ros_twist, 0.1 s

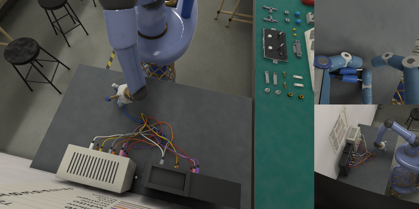R 377 -85 8, -25 -51 -82, -96 -1 29, 19, tips 0 -17 132, 15 9 133, -15 9 133. Base. Camera 727 165 809, -39 -7 -92, -22 98 2

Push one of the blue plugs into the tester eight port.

twist: {linear: {x: 0.007, y: 0.000, z: -0.010}, angular: {x: 0.00, y: 0.00, z: 0.00}}
gripper: {position: 0.009}
thumb: {thumb_x: 0.000, thumb_y: 0.000, thumb_z: 0.000}
index: {index_x: 0.000, index_y: 0.000, index_z: 0.000}
middle: {middle_x: 0.000, middle_y: 0.000, middle_z: 0.000}
cmd_vel: {linear: {x: 0.000, y: 0.000}, angular: {z: 0.00}}
